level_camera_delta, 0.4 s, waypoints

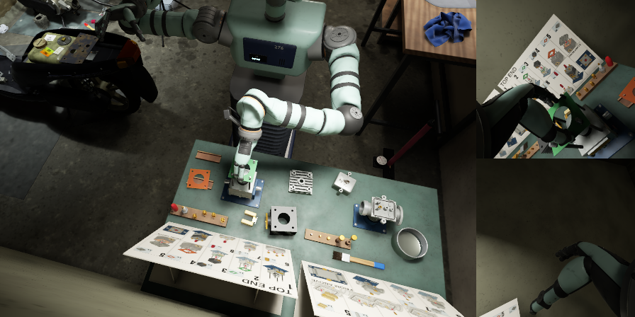R -305 501 619, 26 24 -93, -85 -40 -34, 81, tips 13 -10 103, 18 89 104, 3 90 105. L 3 776 374, 1 100 -1, 22 1 97, 59, tips 12 -4 105, 18 -74 106, 4 -77 105. Base. Camera 969, -1 89 46, 100 1 0

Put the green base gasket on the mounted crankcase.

R500500500500500500500 L500547500501500501485t502478498i500514500m500508500 B500500500
